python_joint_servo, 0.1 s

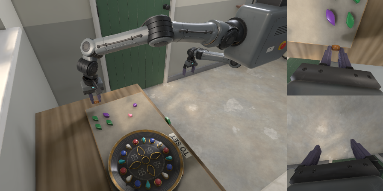R joints 21 -7 -17 65 1 -87 18, 529 -81 577, 0 0 -100, 0 100 0, 94. L joints 7 105 -46 55 -58 38 55, 219 840 848, 12 -1 -99, 8 100 0, 25. Torso joints 294. Base. Camera -474 922 1410, 68 -36 -64, -47 -88 -1
right.servo_j([0.366, -0.122, -0.304, 1.137, 0.017, -1.523, 0.310])
right.gripper.move(0.094)
left.servo_j([0.127, 1.826, -0.811, 0.955, -1.020, 0.659, 0.952])
left.gripper.move(0.025)
torso.move(0.294)
base.move(0.000, 0.000, 0.000)

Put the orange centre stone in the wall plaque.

right.servo_j([0.366, -0.122, -0.306, 1.139, 0.018, -1.524, 0.311])
left.servo_j([0.379, 1.878, -1.059, 1.069, -0.948, 0.648, 0.980])
left.gripper.move(0.022)
